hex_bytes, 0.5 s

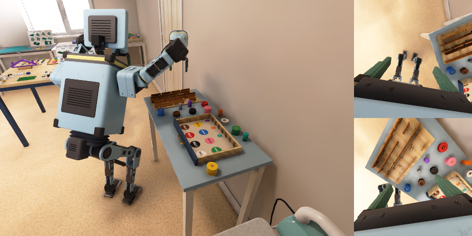R 1 430 1315, 0 100 0, 95 0 -32, 110. L -428 417 1410, 0 100 0, 95 0 -32, 110. Base. Camera 720, -1 54 84, 100 2 0

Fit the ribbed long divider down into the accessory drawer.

8008008008008008000008008008008008008000008067F482D
